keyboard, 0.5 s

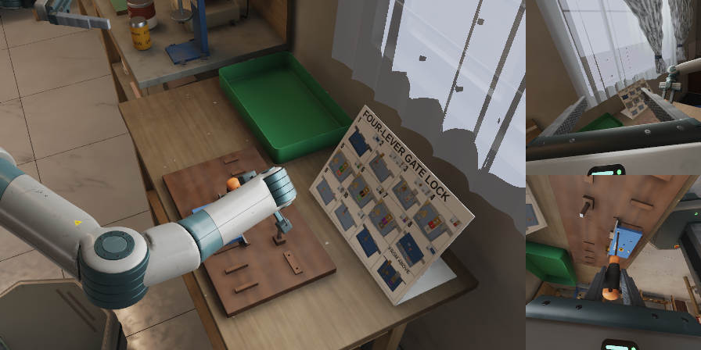R -70 930 814, -34 74 57, -85 1 -53, 33. L -358 612 1144, 99 7 -14, -15 12 -98, 128. Base. Camera 1125, 0 72 69, 100 0 0

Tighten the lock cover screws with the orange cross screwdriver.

R> a1 r1 e5 x33
